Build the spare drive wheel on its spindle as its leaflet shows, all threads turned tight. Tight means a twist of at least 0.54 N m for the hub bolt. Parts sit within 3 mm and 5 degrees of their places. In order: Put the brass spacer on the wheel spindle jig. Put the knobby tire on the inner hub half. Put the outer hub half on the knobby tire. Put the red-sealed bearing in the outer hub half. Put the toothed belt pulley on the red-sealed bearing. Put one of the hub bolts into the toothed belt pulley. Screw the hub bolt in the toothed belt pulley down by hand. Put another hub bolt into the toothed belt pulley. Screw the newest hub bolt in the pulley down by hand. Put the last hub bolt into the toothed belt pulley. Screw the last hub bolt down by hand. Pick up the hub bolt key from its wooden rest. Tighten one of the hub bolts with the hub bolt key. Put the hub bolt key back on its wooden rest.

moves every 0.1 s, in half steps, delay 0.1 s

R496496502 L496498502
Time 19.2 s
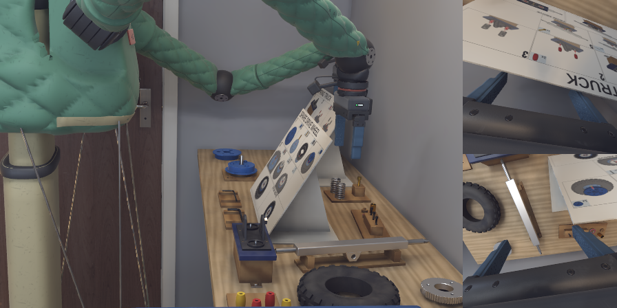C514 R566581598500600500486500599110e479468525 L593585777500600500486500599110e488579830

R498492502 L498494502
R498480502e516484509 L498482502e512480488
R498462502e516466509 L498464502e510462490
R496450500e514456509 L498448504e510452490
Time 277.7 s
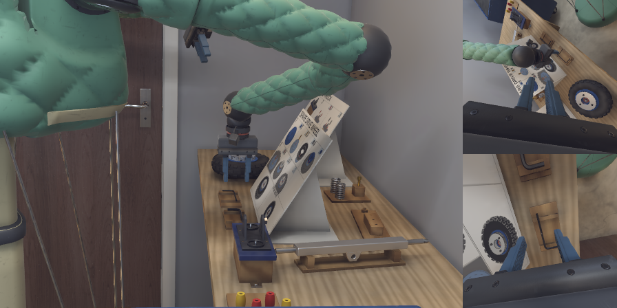C514 R505622685500600501400500491050e568519585 L480544726532572439469569565020e337509775

R500448496
R499470497
hold
hold
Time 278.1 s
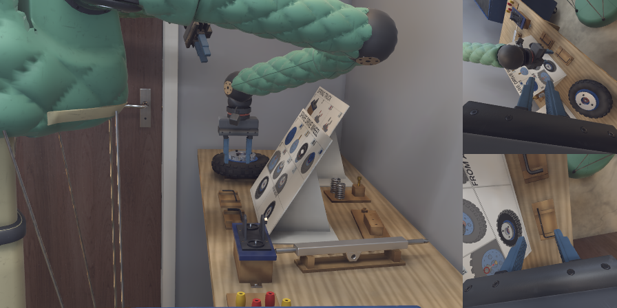C514 R505613685500600501400500491050e569515585 L480544726532572439469569565020e337509775

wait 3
R500498496
hold
R500498496
hold
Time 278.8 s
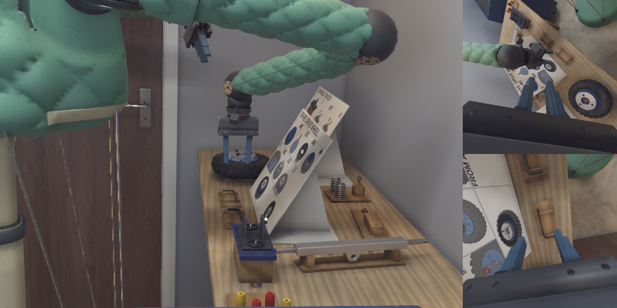C514 R505614685500600500400500491050e569515585 L480544726532572439469569565020e337509775

hold
hold
hold
hold
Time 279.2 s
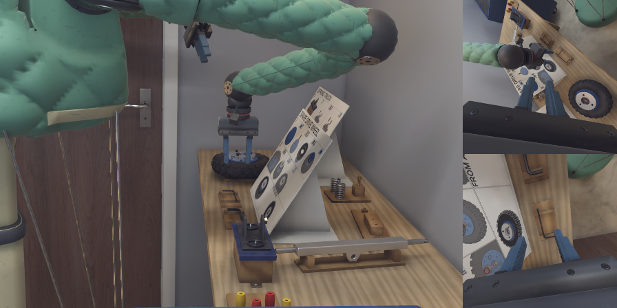C514 R505614685500600500400500491050e569515585 L480544726532572439469569565020e337509775

hold
hold
hold
hold
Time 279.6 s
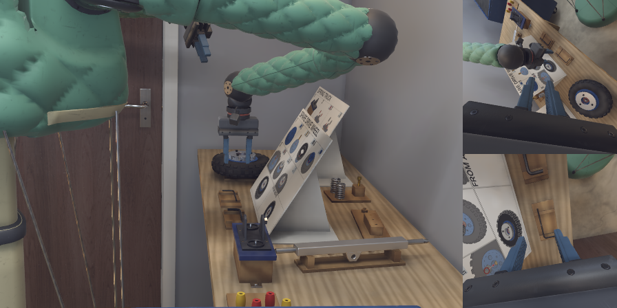C514 R505614685500600500400500491050e569515585 L480544726532572439469569565020e337509775

done
